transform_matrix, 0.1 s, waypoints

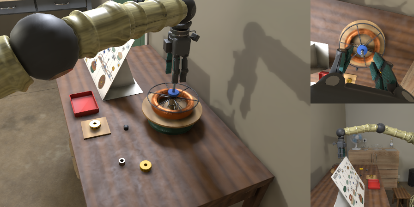R 1017 -310 216, 1 0 -100, -49 -87 0, 58. Camera 359 -819 697, 59 54 -60, 70 -72 4
matrix: 0.872 -0.489 0.005 1.017 -0.489 -0.872 0.000 -0.310 0.005 -0.002 -1.000 0.216; gripper: 0.058

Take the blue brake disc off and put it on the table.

matrix: 0.866 -0.500 0.007 1.017 -0.500 -0.866 -0.001 -0.311 0.007 -0.003 -1.000 0.216
